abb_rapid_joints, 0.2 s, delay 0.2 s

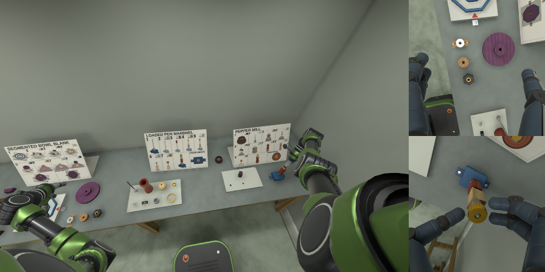R joints 44 47 27 9 -109 14, 500 -602 190, 4 -5 -100, 53 -85 6, 30, tips 0 -24 130, 12 23 131, -12 23 131. L joints 56 15 89 36 -70 101, 449 677 269, 15 34 -93, 97 -23 8, 126, tips 0 75 145, 12 -74 147, -12 -74 147. Torso joints 836. Base. Camera 110 -12 1037, 63 -9 -77, -15 -99 0
T_ROB_R: MoveAbsJ [44.0,46.9,27.2,9.3,-109.1,14.3], vmax, fine, tool0;
T_ROB_R: g_MoveTo 29.5;
T_ROB_R: Set_thumb [0.0,-24.0,129.7];
T_ROB_R: Set_index [11.5,22.6,130.7];
T_ROB_R: Set_middle [-11.5,22.6,130.6];
T_ROB_L: MoveAbsJ [56.4,15.0,88.8,36.1,-70.4,101.2], vmax, fine, tool0;
T_ROB_L: g_MoveTo 126.1;
T_ROB_L: Set_thumb [0.0,75.2,145.4];
T_ROB_L: Set_index [11.5,-74.1,146.5];
T_ROB_L: Set_middle [-11.5,-74.1,146.5];
Set_torso [836.1];
Set_base [0.0,0.0,0.0];

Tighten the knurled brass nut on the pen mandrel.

T_ROB_R: MoveAbsJ [38.5,41.4,37.6,-24.6,-106.4,-43.3], vmax, fine, tool0;
T_ROB_R: g_MoveTo 29.6;
T_ROB_R: Set_thumb [0.0,-24.1,129.7];
T_ROB_R: Set_index [11.5,22.5,130.6];
T_ROB_R: Set_middle [-11.5,22.7,130.5];
T_ROB_L: MoveAbsJ [56.4,15.0,88.9,36.1,-70.4,101.1], vmax, fine, tool0;
Set_base [-0.1,-0.1,0.0];
